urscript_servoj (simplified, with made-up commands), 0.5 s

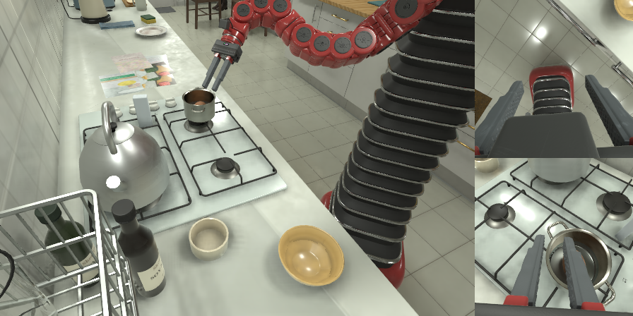R joints 116 11 -26 21 8 -39 110, 346 -689 154, 75 -14 -64, -19 -98 -1, 24. L joints 24 37 -31 5 22 -40 47, 590 -71 299, 0 0 -100, 0 -100 0, 80. Torso joints 801. Camera 1034 -361 539, -71 -24 -66, -35 94 4
right: servoj([2.0162, 0.1998, -0.4575, 0.3684, 0.1367, -0.6750, 1.9260])
right: rq_move(180)
left: servoj([0.4151, 0.6517, -0.5393, 0.0862, 0.3862, -0.6908, 0.8244])
left: rq_move(0)
set_torso([0.801])

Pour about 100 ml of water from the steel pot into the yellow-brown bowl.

right: servoj([2.0057, 0.1961, -0.4523, 0.3737, 0.1398, -0.6811, 1.8981])
